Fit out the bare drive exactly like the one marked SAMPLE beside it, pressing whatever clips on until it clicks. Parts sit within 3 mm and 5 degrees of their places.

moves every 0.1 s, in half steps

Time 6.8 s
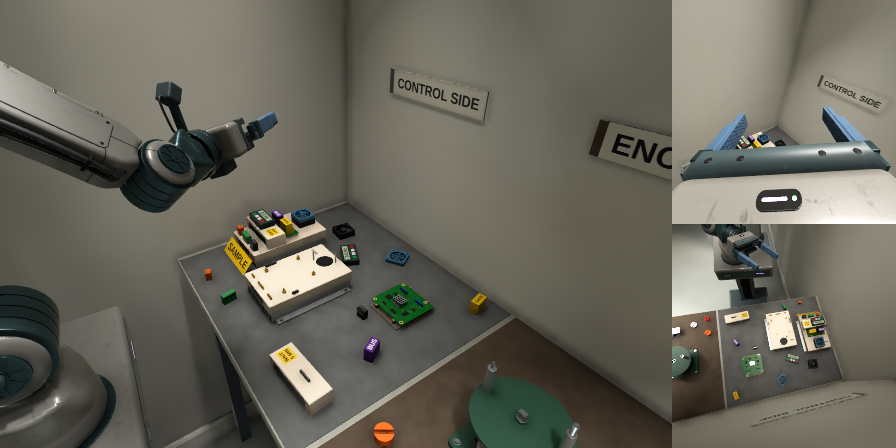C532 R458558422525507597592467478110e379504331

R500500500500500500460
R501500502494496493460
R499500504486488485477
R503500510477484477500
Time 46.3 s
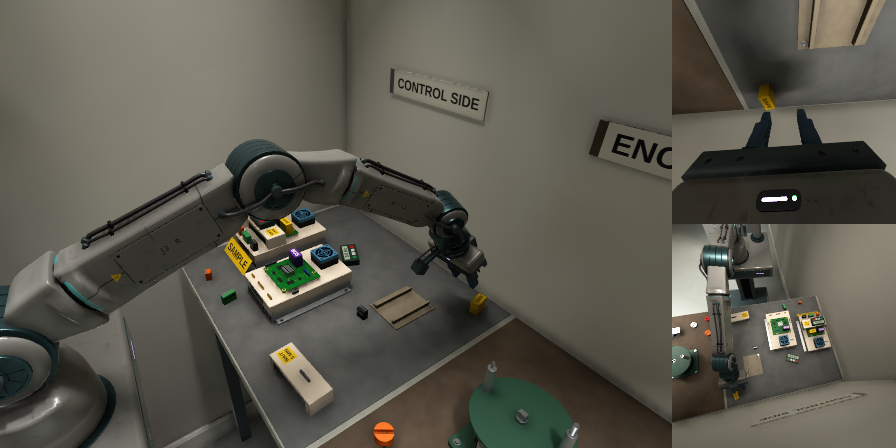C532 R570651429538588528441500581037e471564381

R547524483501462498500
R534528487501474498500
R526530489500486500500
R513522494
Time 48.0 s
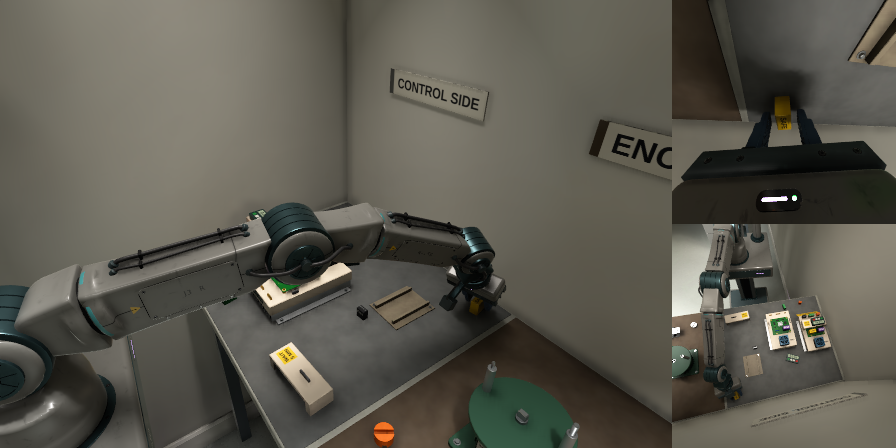C532 R578666426533588535428500570037e481587374

hold
R500498500499500498463
hold
hold
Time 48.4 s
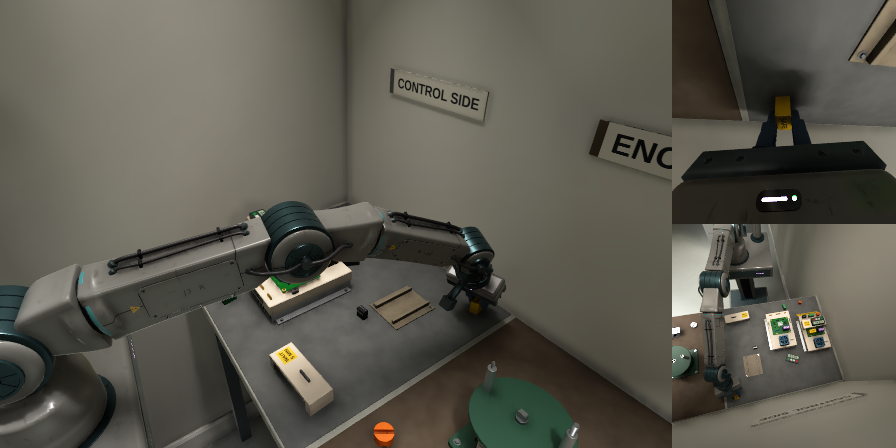C532 R578665426534588534428500570019e481586374

hold
R500494500
R500484500501500502500
R498472501501508502500
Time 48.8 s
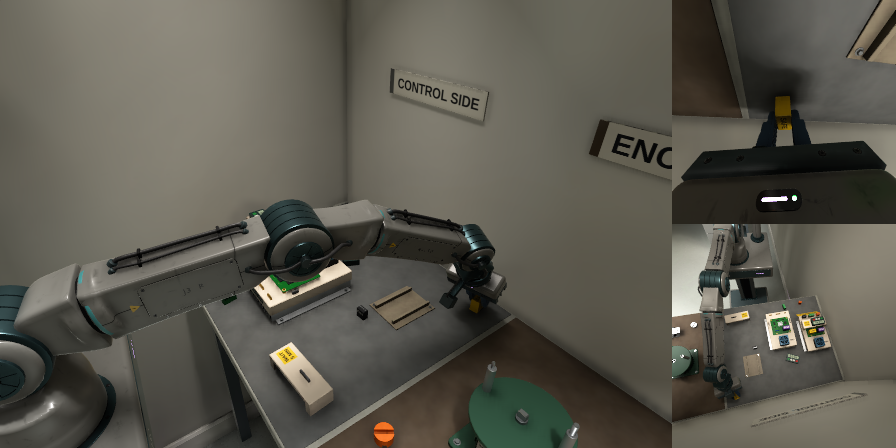C532 R578663427533588534429500570019e481585374

R494462500501524502500
R483456505500536500500
R469454508500540500500e457420549
R457460509500542500500
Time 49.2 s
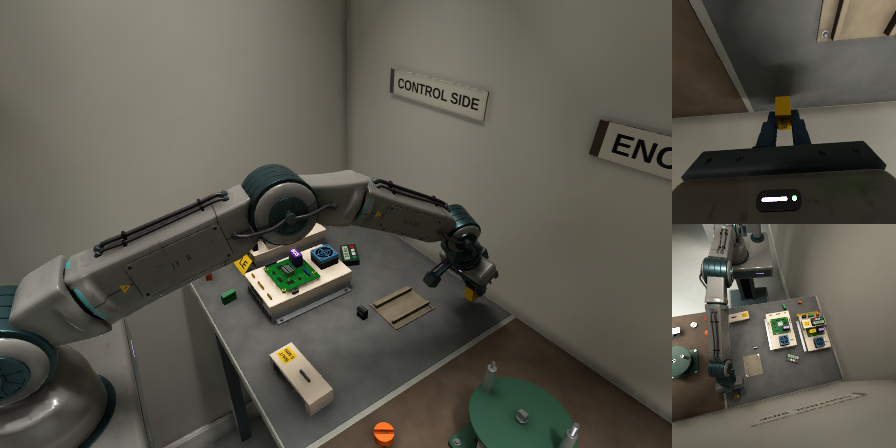C532 R574655428540588526447499585019e475573380

R447462512500542500500
R436466515498542501500
R424470516498540501500
R416474518498540501500
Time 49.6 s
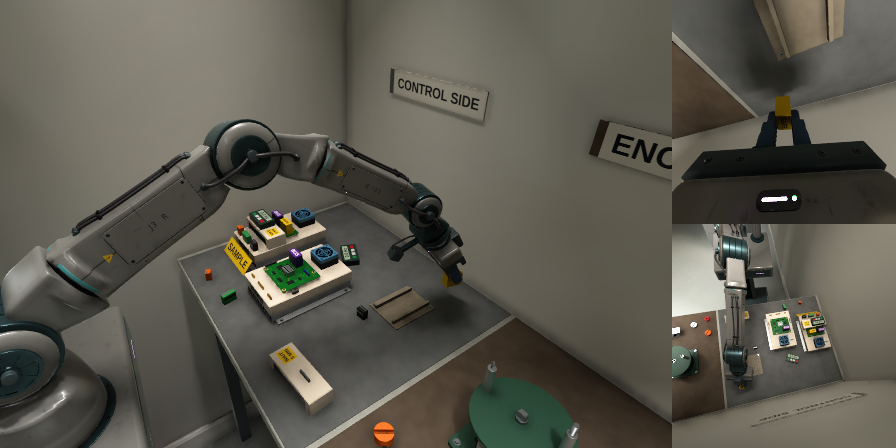C532 R560649431546588514473499596019e462559392

R410476518500542500500
R404478519500542500500
R398482521500542500500
R394486520498542501500
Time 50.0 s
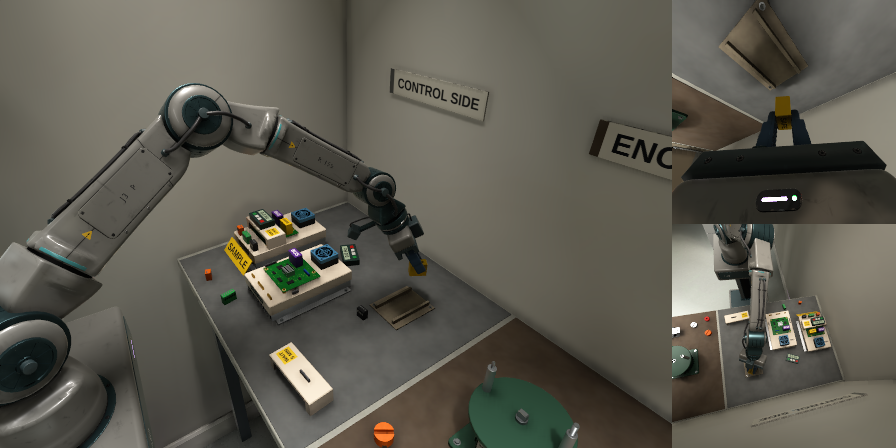C532 R541644435548588501502498600019e442551406

R393490518499542502500
R391492518499540502500
R391494517498540501500
R393496516498542501500
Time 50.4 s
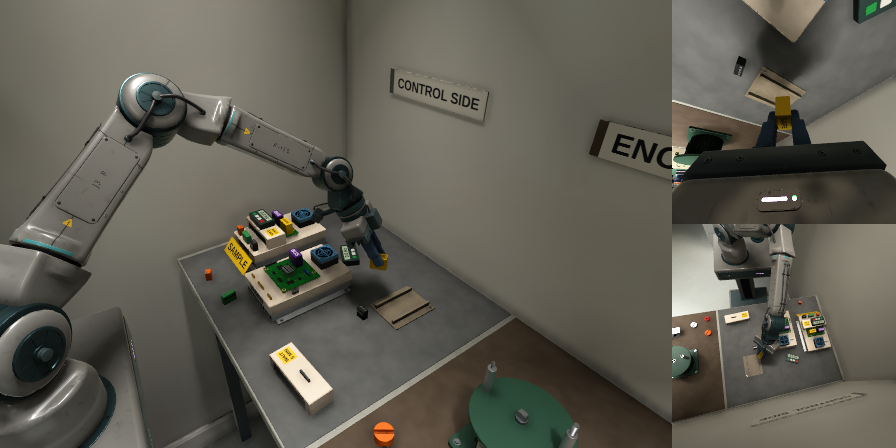C532 R519643438546588487530498595019e421550416

R394500515500542500500
R400502512500542500500
R403504509498540501500
R409504508499540502500
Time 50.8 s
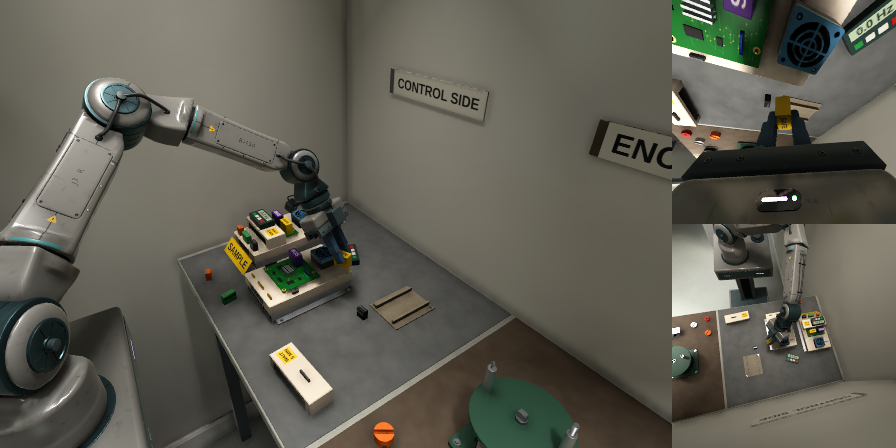C532 R498643441540588475556498583019e404552422

R417506507501542502500
R427508505500542500500
R435510505500540500500
R445514504500536500500e473526513
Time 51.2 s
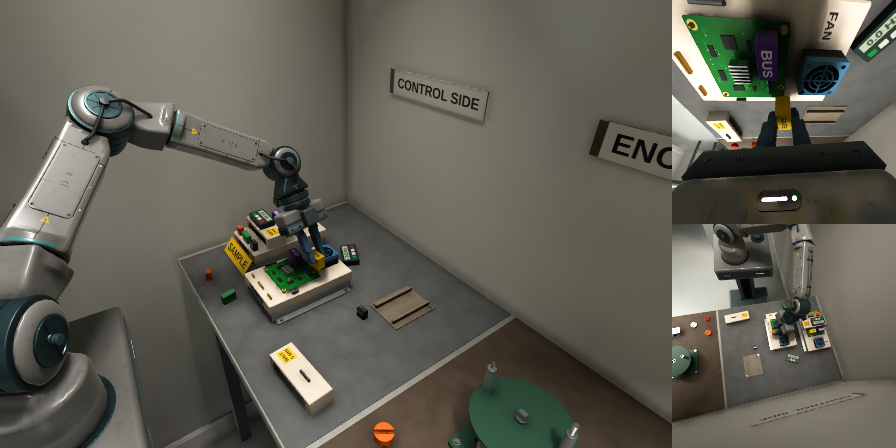C532 R484645442531588465577498564019e394556425

R457518501500528500500e481526513
R471516501498518501500e487518507
R485508500e495508503
R498502501501502502500e500502500
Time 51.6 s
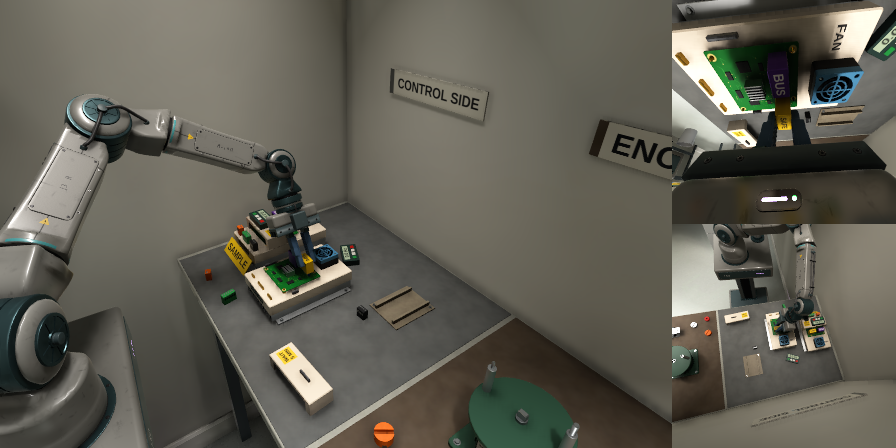C532 R479647442527588461583498555019e391560427

R500500500
hold
R500500500
R500504500500498500500
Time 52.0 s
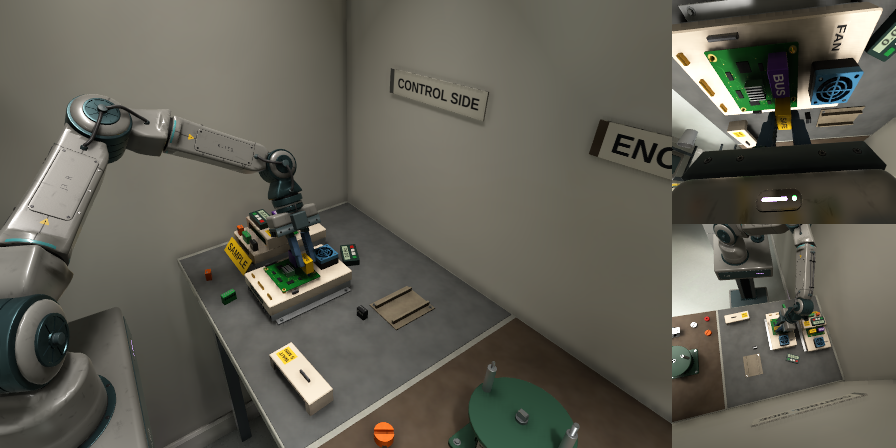C532 R479648442527588462583499555019e391560427

R502508499
R502512499
R500514500
R500518500
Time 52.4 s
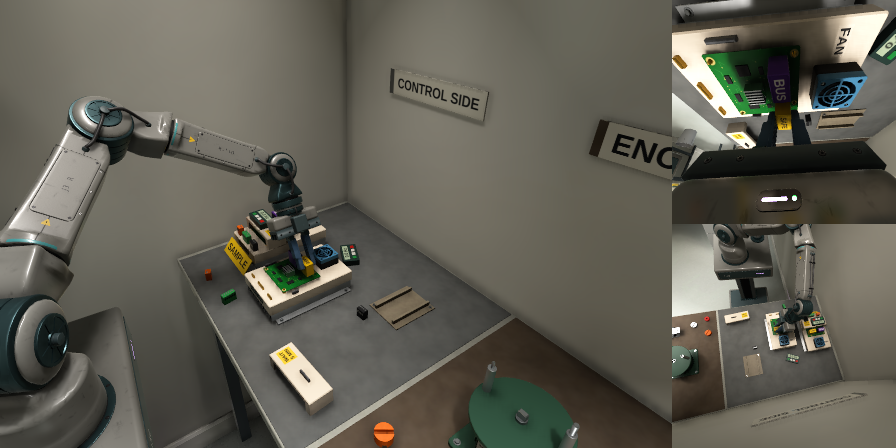C532 R478650442527588462583499556019e392561427

R502524499
R502522499
hold
hold
R500522500
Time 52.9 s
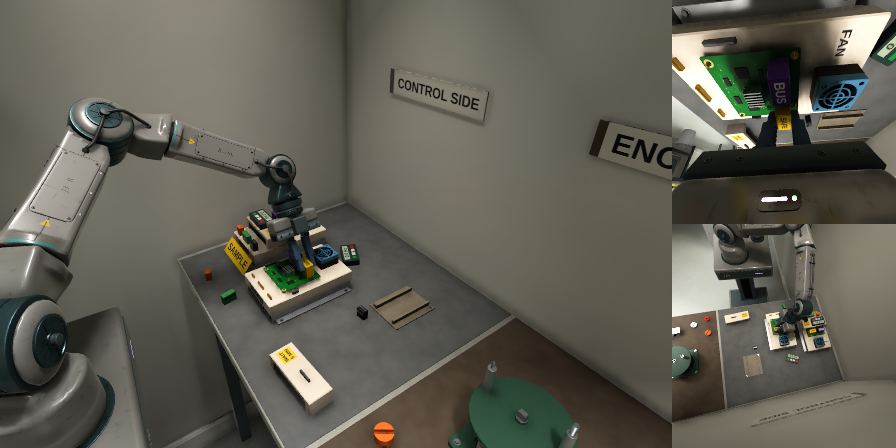C532 R478650442527588462583498556019e392562427

R500526500
R500532500
R500532500
R500534500
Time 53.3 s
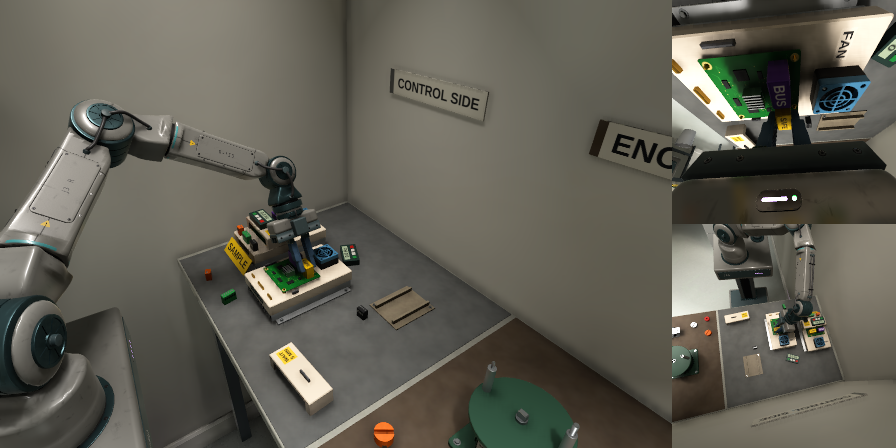C532 R479651442527588461583498556019e392563428

R500532500
R500524500
R500514500
R500508500
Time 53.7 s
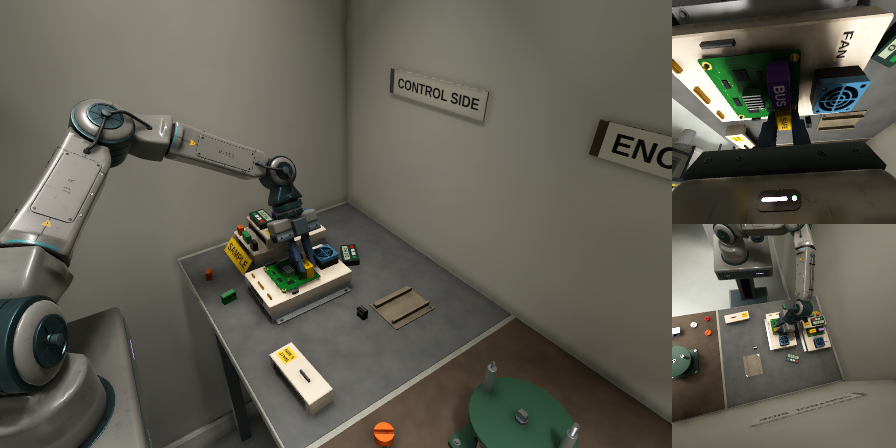C532 R479651442527588461583499556019e392562428

R500504500
R500502500
hold
hold
R500502500502500499510
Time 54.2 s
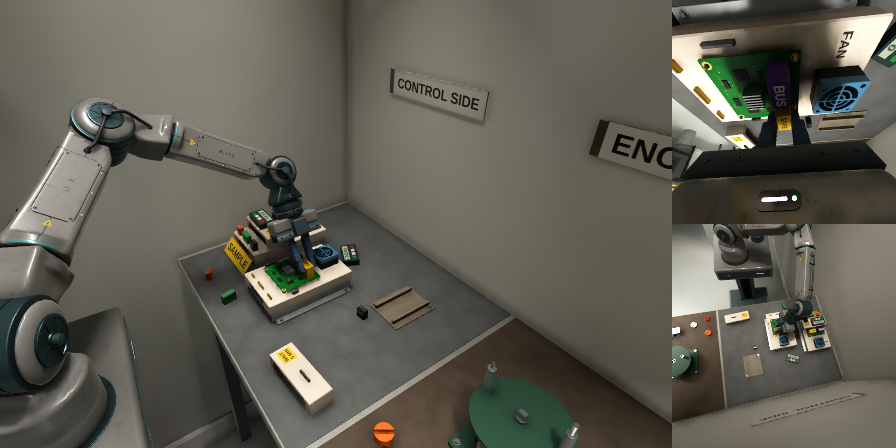C532 R479651442527588462583499556020e392562427

R500502500502500499508
hold
hold
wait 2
R500478500
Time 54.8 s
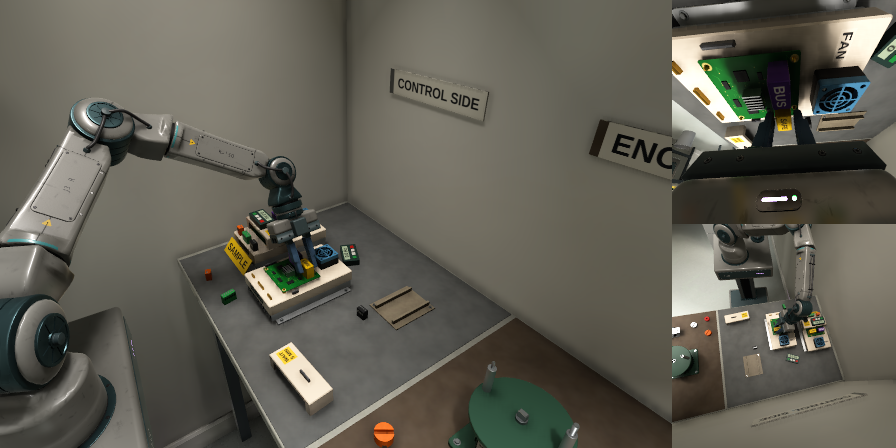C532 R478652442527588462583498556027e392562427

R500458494
R502448462502498501500
R503458427505496505500
R505474401505496505500
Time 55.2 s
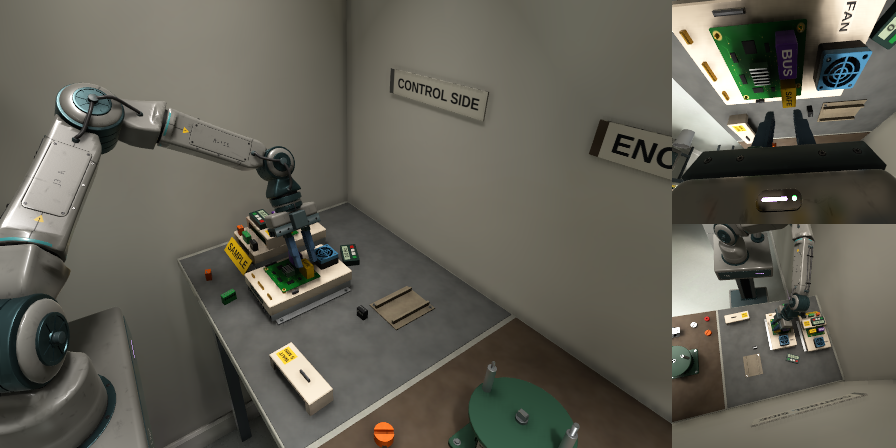C532 R479643435527589464582498557027e391553423

R505486393503496503540
R502498390502496501540e503452470
R500502390503498503521e508456469
R499508388503498503500e517458469
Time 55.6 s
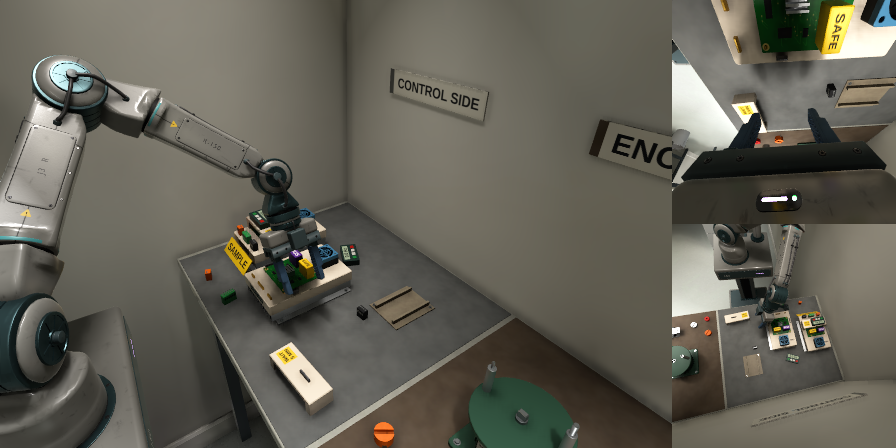C532 R480642413526591467581498559068e391542416

R499512388e526458466
R496520391502498501500e533462469
R493526396503498503500
R492536407503498503500
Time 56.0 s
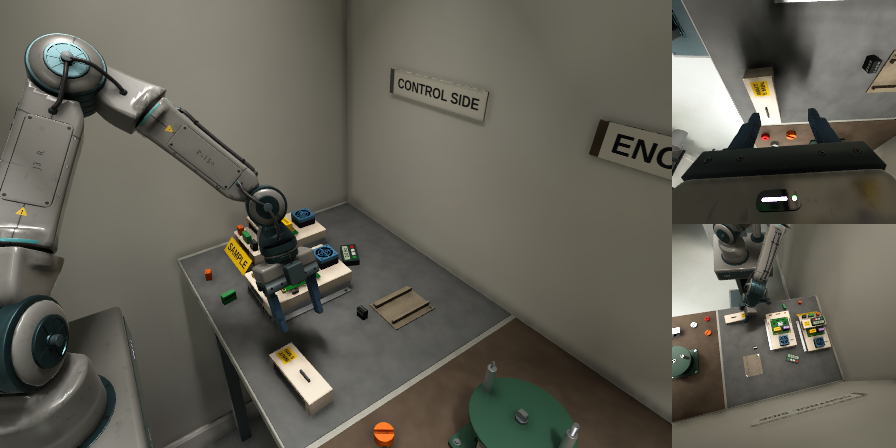C532 R479645391525592470580498560068e398534409

R492544422503498503500
R494548448
R497542472501498502500
R499528490
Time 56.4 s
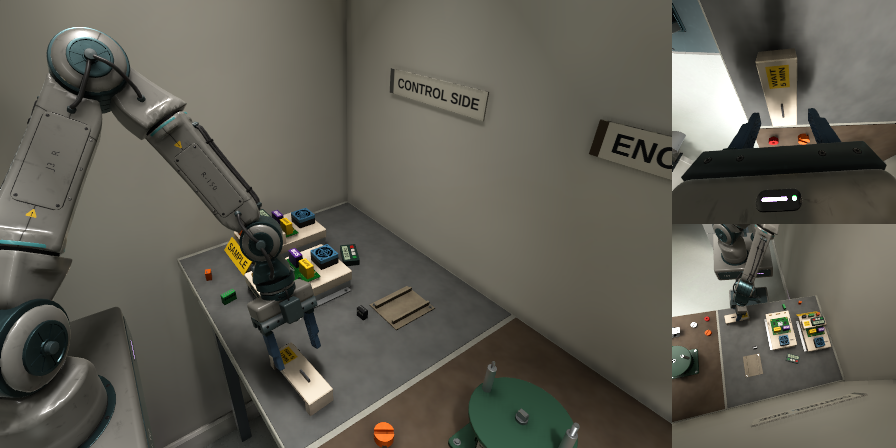C532 R479654379524593471579499561068e409532407

hold
hold
hold
hold
R501512498
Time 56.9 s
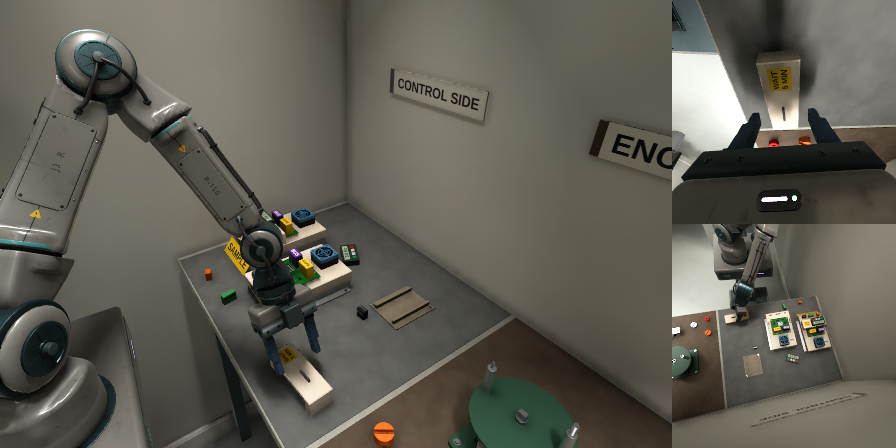C532 R479656379524593471579499561068e410533407

R503526497
R503534495
R501532498
R501522498
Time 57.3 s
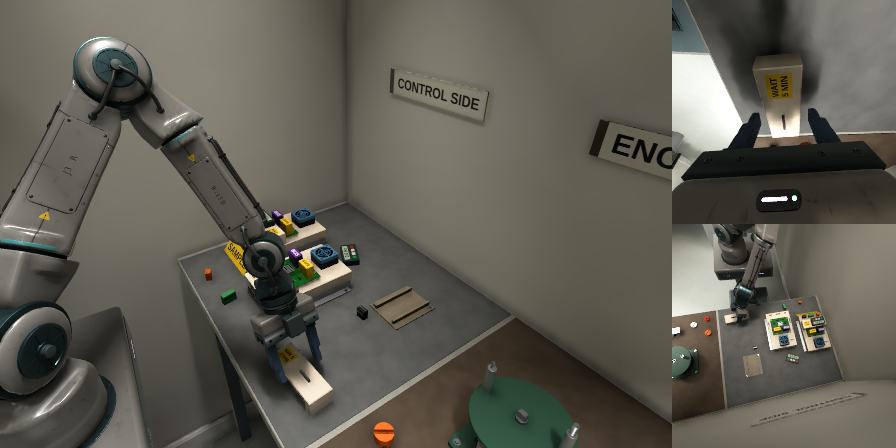C532 R479662379523593471579499561068e414536408

R502514499
hold
R499504498
hold
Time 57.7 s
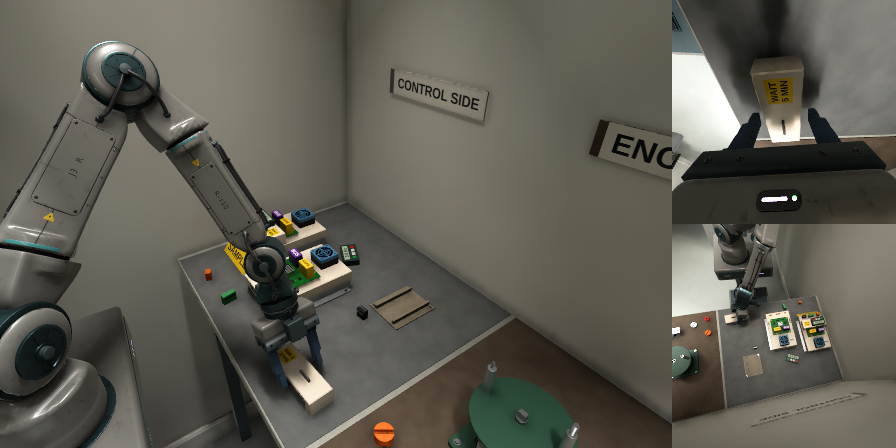C532 R479664378524593471579499561068e416537409

hold
hold
R500498500500500500460
R500498500500500500460
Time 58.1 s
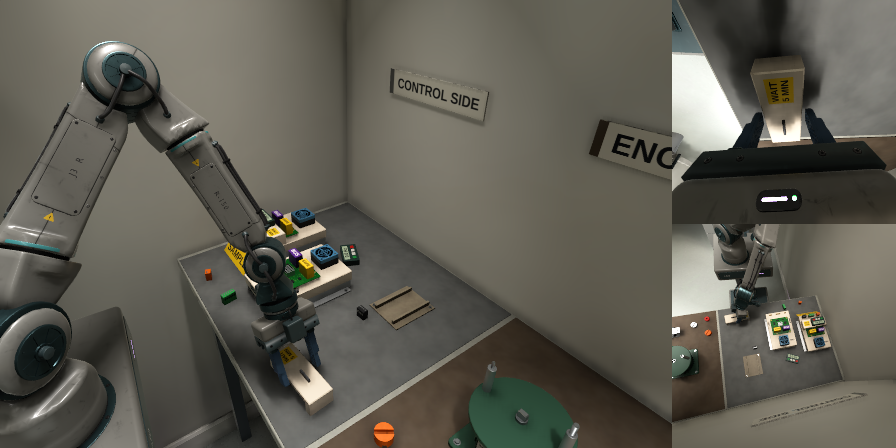C532 R479663378523593471579499561051e416537409

R500500500500500500460
R500500500500500500490
R500494500500500500490
R500484500500500500490
R502474501500492500500
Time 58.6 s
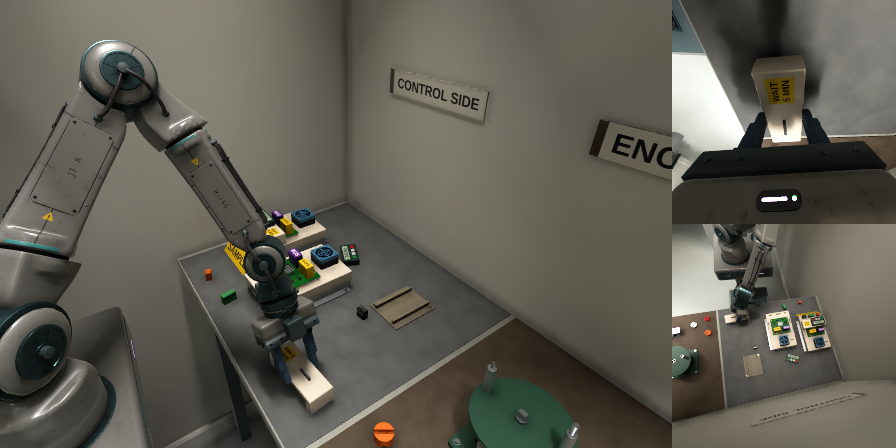C532 R479662378523593471579499561051e415536408

R503466503500476500500
R503462505500464500500
R502462508500460500500
R501464512500460500500
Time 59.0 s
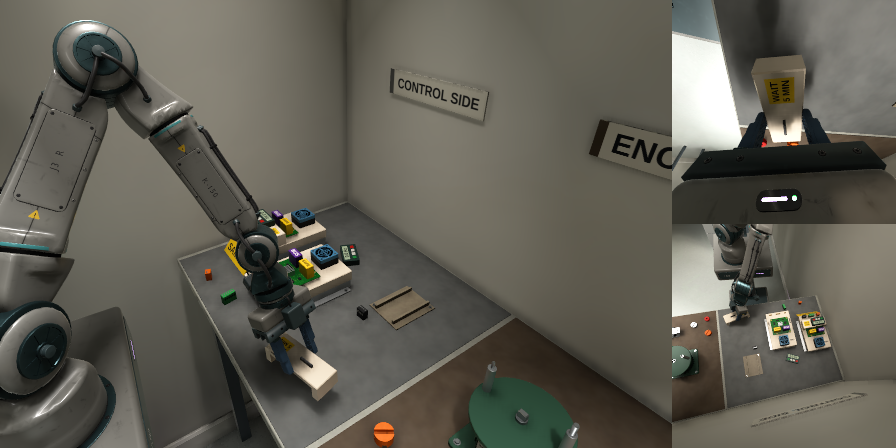C532 R480655379529593477565499576051e412528401

R500466515500460500500
R500468516500460500500
R501470518500460500500
R499472521500462500500
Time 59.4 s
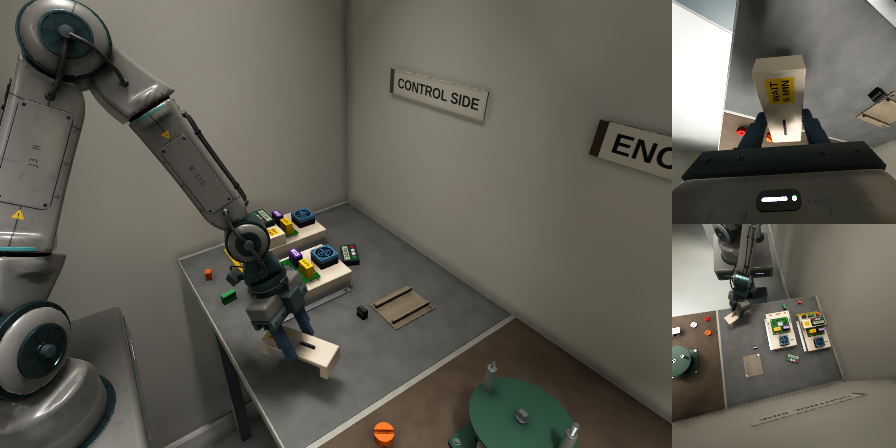C532 R480648383535593485541499591051e410521392

R498472525500462500500
R497474528500460500500
R497476528500460500500
R497478528500460500500
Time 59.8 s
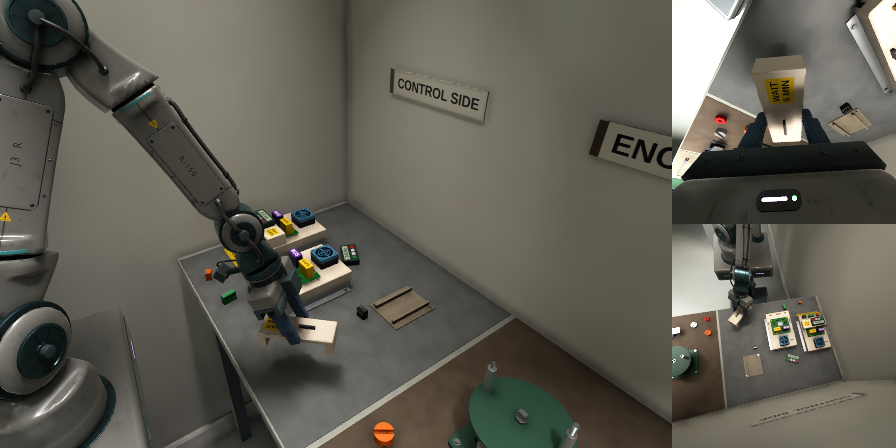C532 R479643388538593495515499599051e409515384

R498478532500460500500
R496480532500460500500
R495482535502460499500
R495484535502460499500
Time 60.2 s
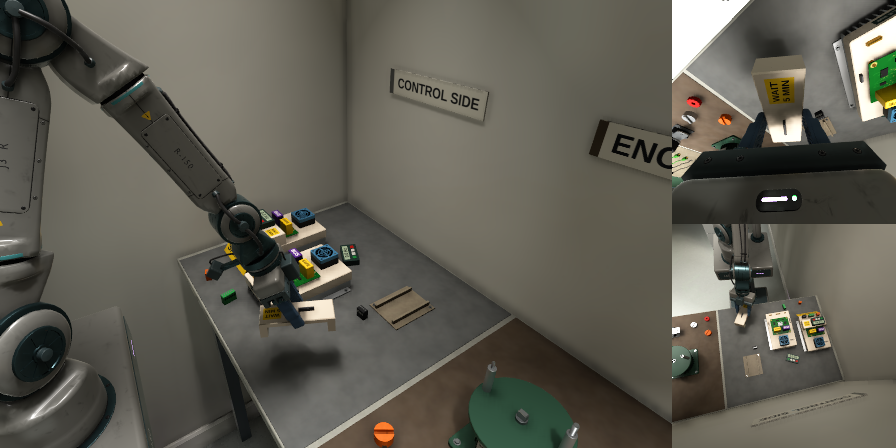C532 R479639394538592504490500600051e410511375

R495484536500462500500
R494484539500462500500
R492486539500460500500
R491488537500460500500
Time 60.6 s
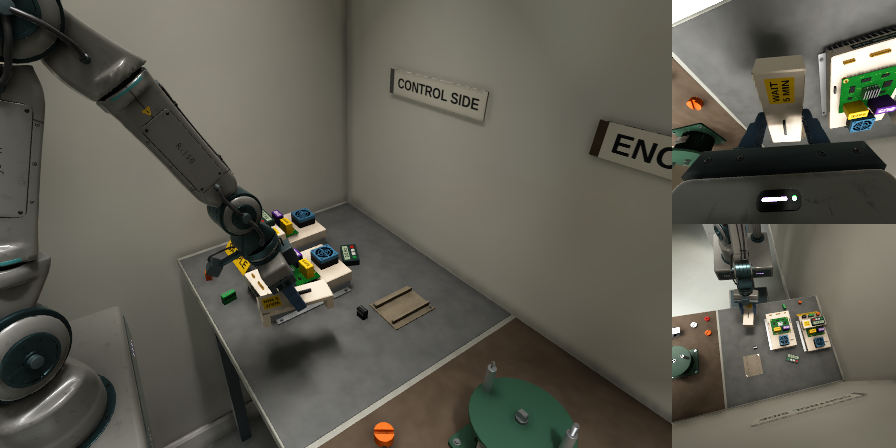C532 R477636402535592515460500592051e413509368

R491490537501460502500
R492490539501460502500
R492492539500460500500
R490492540502460499500
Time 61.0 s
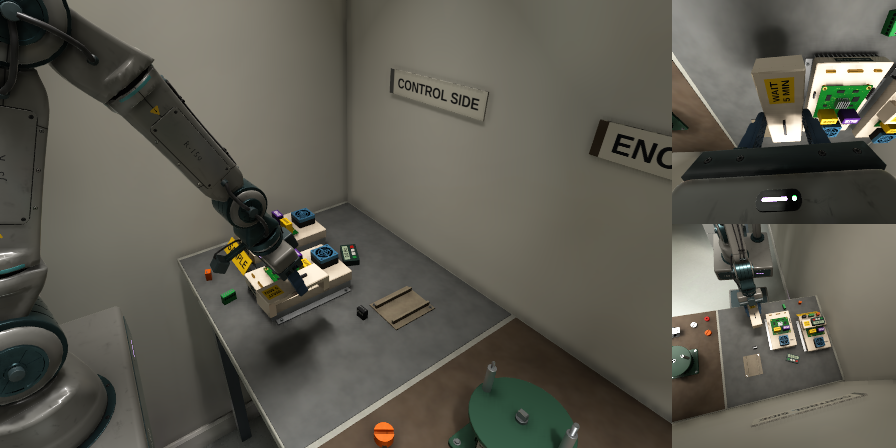C532 R476634410529593524436500577051e418509363

R488494540502460499500
R490494540500462500500
R488496540500460500500
R488498540500460500500
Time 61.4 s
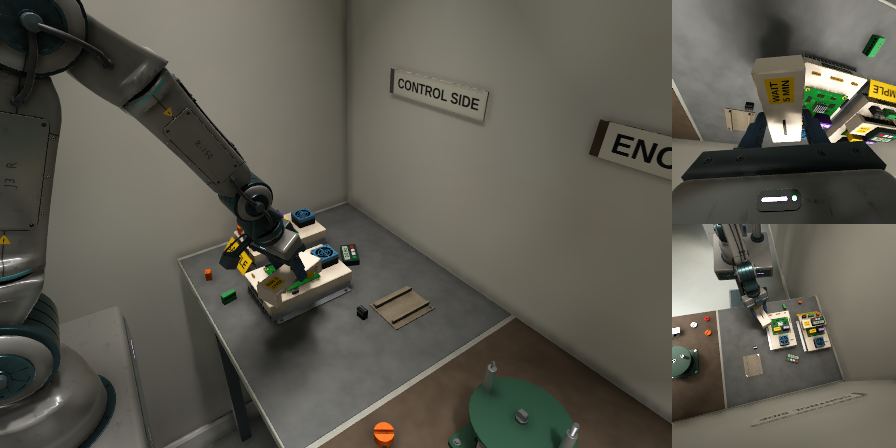C532 R473633418522592531418500557051e423510359

R489500536501460502500
R489500536501460502500
R489502536500460500500
R488502534502460499500
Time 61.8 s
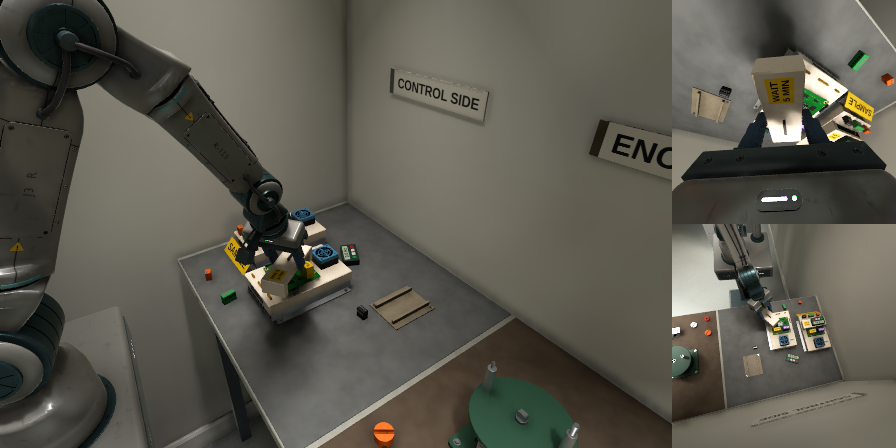C532 R471633426512593536405500531051e431512357

R488504532500460500500
R490504532500462500500
R487506530500462500500
R487506528500460500500
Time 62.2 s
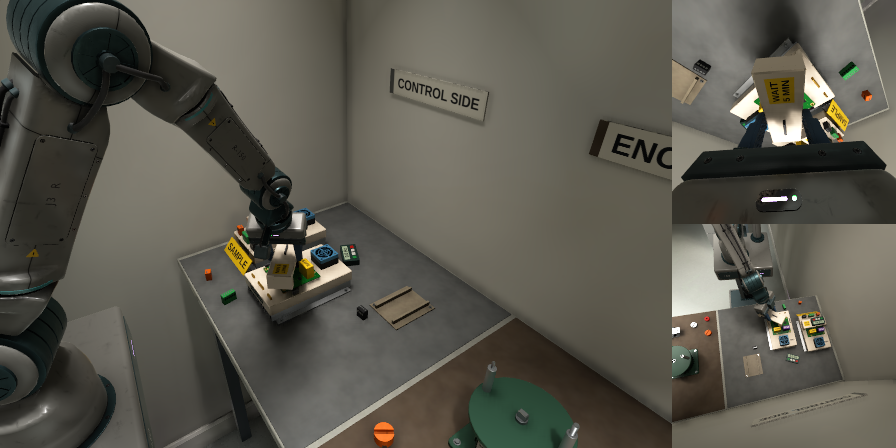C532 R468634432502593538400500504051e438516356

R490506525502460499500
R490508523500460500500
R489510521500460500500
R489510521500460500500
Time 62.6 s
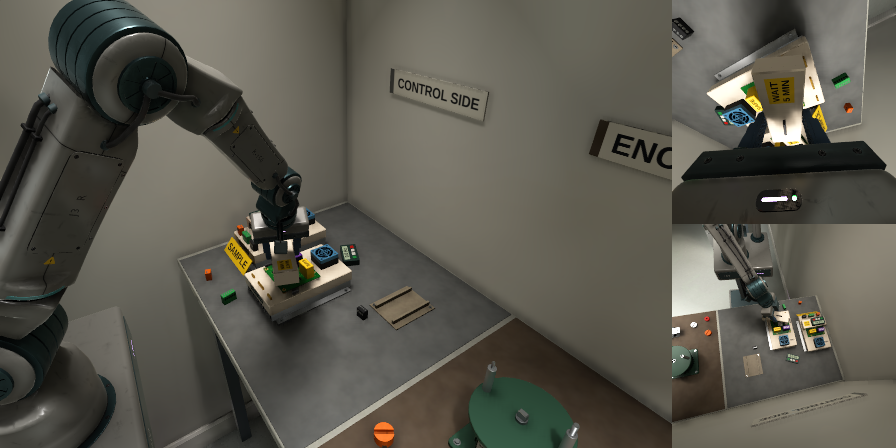C532 R466636437492593537403501476051e446521356

R491512519500462500500
R492514517500462500500
R492516517500464500500
R493528512500472500500
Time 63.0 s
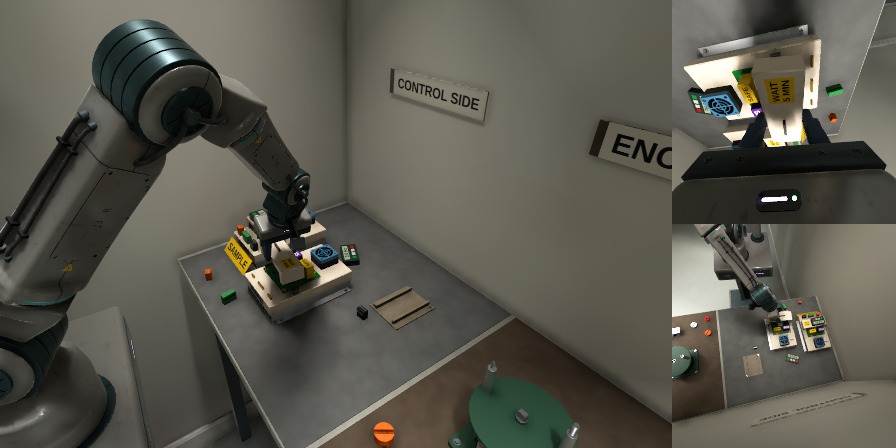C532 R464639441483593533413501451051e454527358

R494546508
R497546505500496500500
R499526502
R502506499
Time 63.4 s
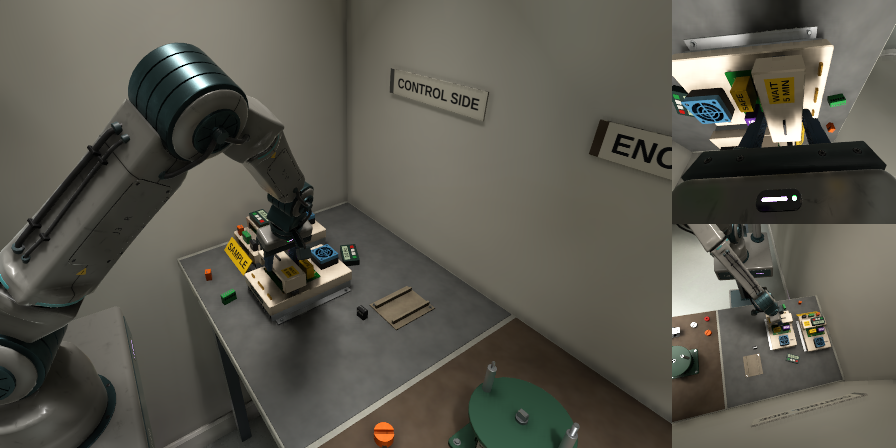C532 R464647442480593532416501446051e458532361

hold
R500500500
hold
R498504501502500499500
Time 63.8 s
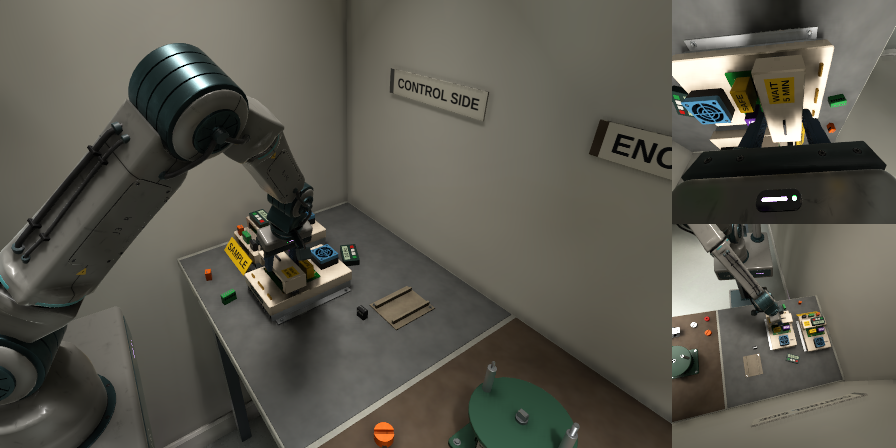C532 R464647442481593532416501446051e458532361

R500506500
R500510500
R500512500
R500516500
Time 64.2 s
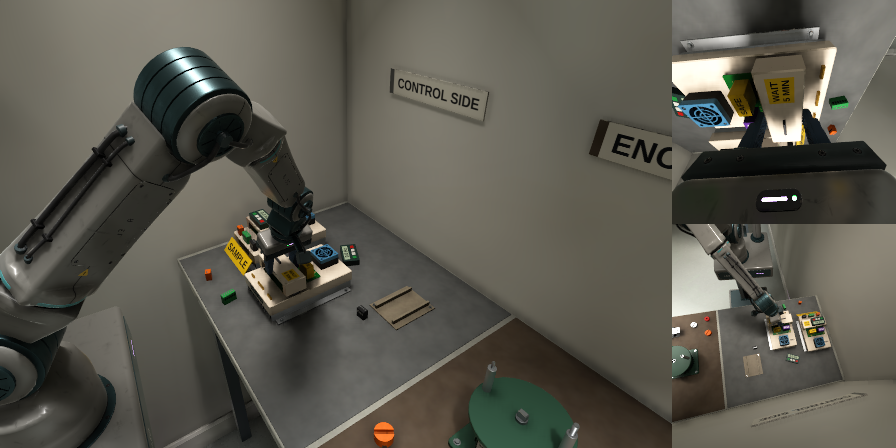C532 R464648442481593532416501446051e459533362

R500516500
R500512500
hold
hold
R500512500500500500500
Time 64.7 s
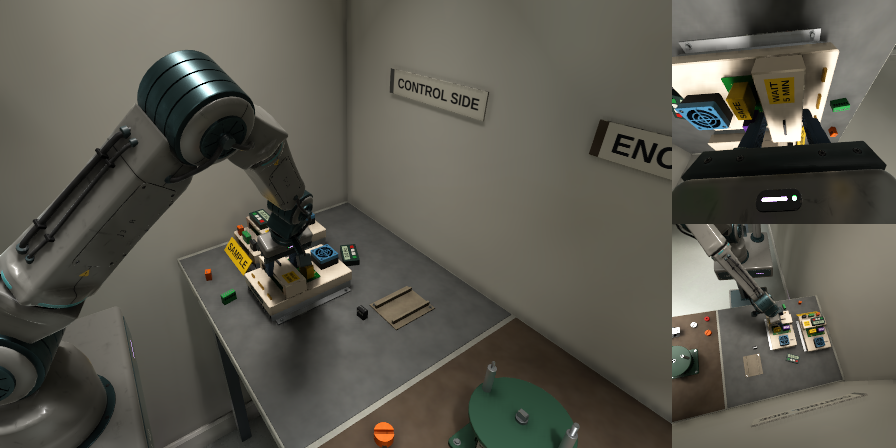C532 R464650442481593533416502446051e460534362

R500520500
R500526500
R500530500
R500532500
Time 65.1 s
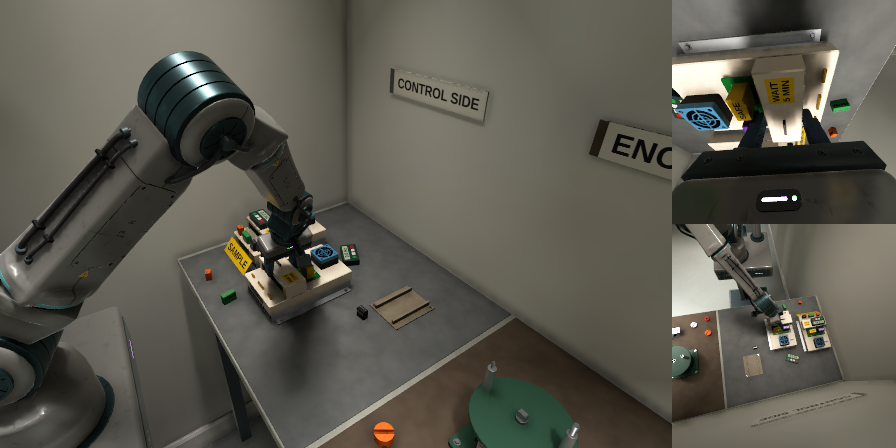C532 R464650442481593533416502446051e460534363

R500530500
R500522500
R500512500
R500504500
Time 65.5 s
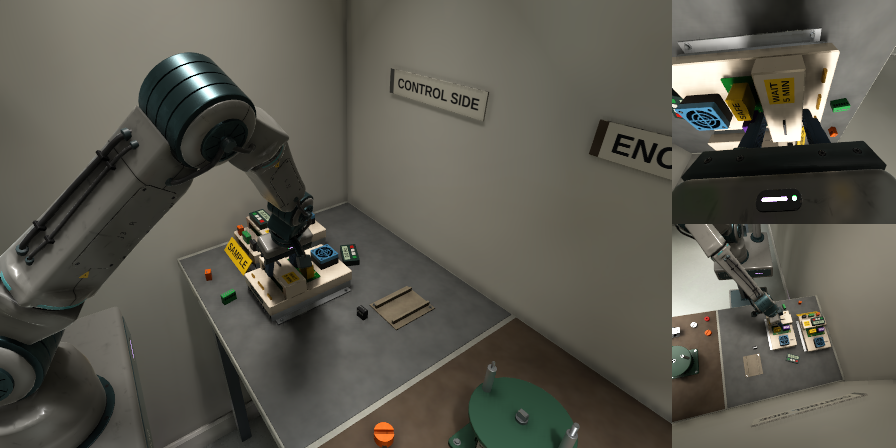C532 R464650442481592533416502446051e460534362

R500496500
hold
R500494500
hold
hold
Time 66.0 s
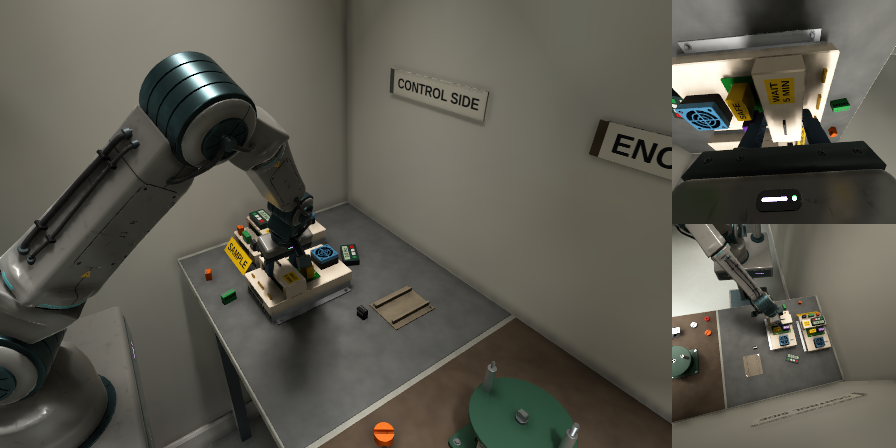C532 R464650442481592533416502446051e460534362

R500494500498500501510
R500494500498500501505
R500496500
hold
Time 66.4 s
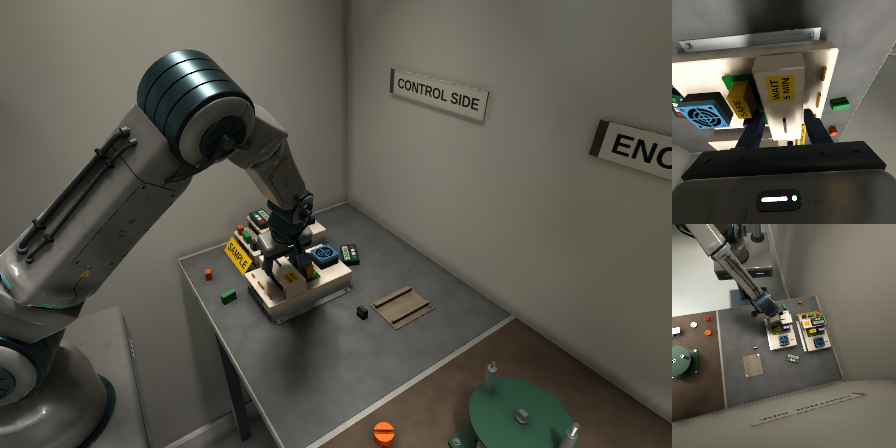C532 R464650442481592533416502446056e460534362

hold
hold
R500486500
R503472505500502500500
R522462521498512499500
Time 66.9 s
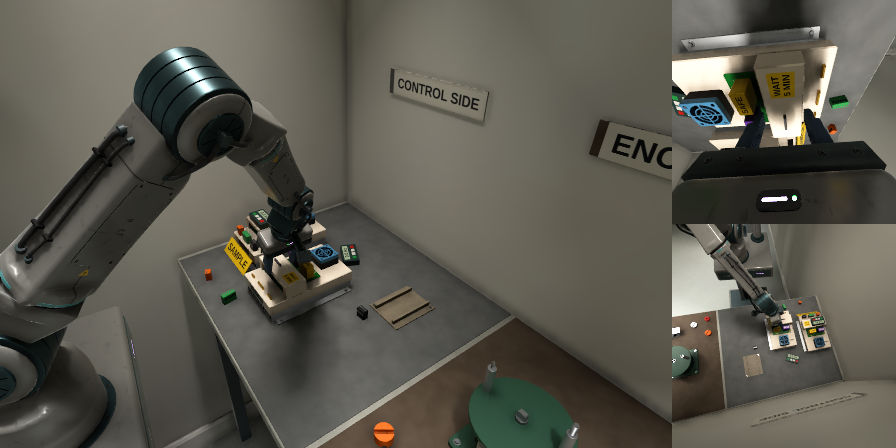C532 R464647443481593533416502446056e458532361

R543466538493524496500
R562476556491528496500
R573488565491524496505
R580500568491520498500
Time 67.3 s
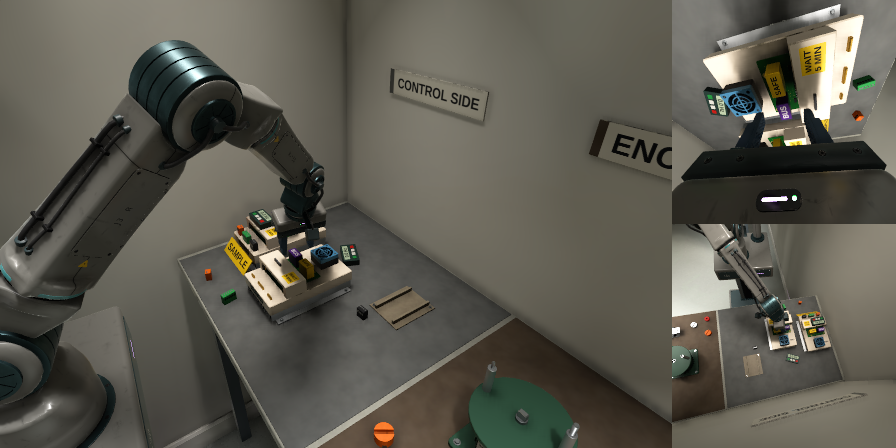C532 R475642452488595530408501460061e456533370

R581508570493520496500
R579514570493520496500
R576522569493520498500
R577534564493520498500
